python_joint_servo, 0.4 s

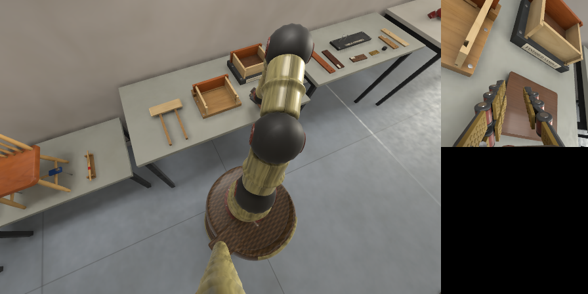R joints 52 20 45 93 -12 -24 -47, 480 -527 154, 51 -50 -70, -1 -82 58, 29. Torso joints 320. Base. Camera 23 146 990, 33 -28 -90, -64 -77 0
arm.servo_j([0.900, 0.353, 0.782, 1.620, -0.213, -0.418, -0.829])
arm.gripper.move(0.029)
torso.move(0.320)
base.move(0.000, 0.000, 0.000)

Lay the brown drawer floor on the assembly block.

arm.servo_j([1.109, 0.428, 0.822, 1.571, -0.577, -0.686, -0.921])
